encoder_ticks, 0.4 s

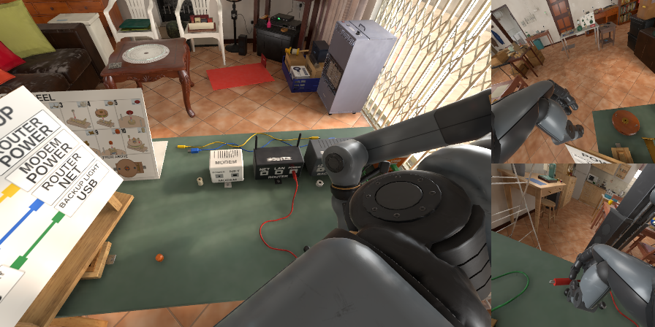R joints 54 123 -108 128 -76 71 45, 124 -391 74, -14 -22 -97, -80 60 -2, 0, tips 16 35 107, 24 49 109, 6 43 70, -13 41 62. L joints 116 108 -78 103 -99 111 -84, 459 402 498, 26 -13 -96, -18 -98 9, 30, tips 17 -23 123, 26 -70 124, 6 -70 124, -15 -70 121. Torso joints 663. Base. Head -35 50. Camera 113 -44 614, 53 -37 -77, -57 -82 0
2660,3445,825,3507,1187,2861,2561,0,16,35,107,24,49,109,6,43,70,-13,41,62,3368,3273,1157,3224,923,3307,1088,30,17,-23,123,26,-70,124,6,-70,124,-15,-70,121,663,0,0,2048,1650,2618

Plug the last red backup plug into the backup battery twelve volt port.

2668,3412,880,3514,1108,2933,2473,0,18,40,106,23,44,106,6,43,69,-13,41,62,3368,3274,1157,3224,923,3307,1088,31,17,-23,123,26,-70,124,6,-69,125,-15,-70,121,663,0,0,2048,1652,2616
